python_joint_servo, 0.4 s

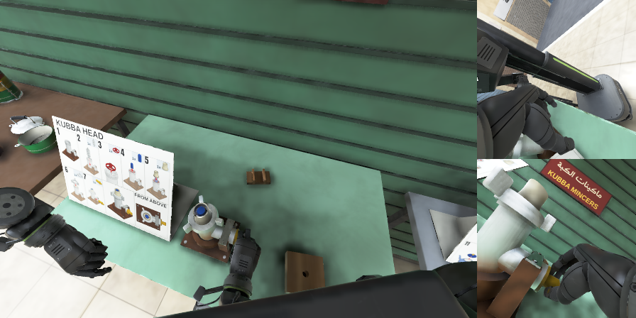R joints -34 5 -53 118 -100 -71 92, 278 -42 73, 64 -16 -76, 66 -39 64, 18, tips 11 17 105, 20 47 105, 5 49 106, -8 36 47, -19 35 42. L joints 58 92 -83 124 119 -74 -133, 266 296 135, 17 -28 -95, 85 53 0, 41, tips 12 -3 104, 13 -75 105, 5 -37 62, -8 -34 55, -18 -33 50. Torso joints 765. Base. Head -8 52. Camera 125 -9 629, 61 -9 -78, -14 -99 0
right.servo_j([-0.600, 0.087, -0.922, 2.055, -1.744, -1.233, 1.609])
right.gripper.move(0.018)
right.move_thumb(0.011, 0.017, 0.105)
right.move_index(0.020, 0.047, 0.105)
right.move_middle(0.005, 0.049, 0.106)
right.move_ring(-0.008, 0.036, 0.047)
right.move_little(-0.019, 0.035, 0.042)
left.servo_j([1.012, 1.600, -1.451, 2.171, 2.079, -1.288, -2.323])
left.gripper.move(0.041)
left.move_thumb(0.012, -0.003, 0.104)
left.move_index(0.013, -0.075, 0.105)
left.move_middle(0.005, -0.037, 0.062)
left.move_ring(-0.008, -0.034, 0.055)
left.move_little(-0.018, -0.033, 0.050)
torso.move(0.765)
base.move(0.000, 0.000, 0.000)
head.move(-0.143, 0.902)

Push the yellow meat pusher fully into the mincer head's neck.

right.servo_j([-0.596, 0.082, -0.922, 2.051, -1.743, -1.231, 1.609])
right.gripper.move(0.026)
right.move_thumb(0.012, 0.013, 0.105)
right.move_index(0.019, 0.054, 0.105)
right.move_middle(0.005, 0.055, 0.106)
right.move_little(-0.018, 0.035, 0.042)
left.move_thumb(0.013, -0.003, 0.104)
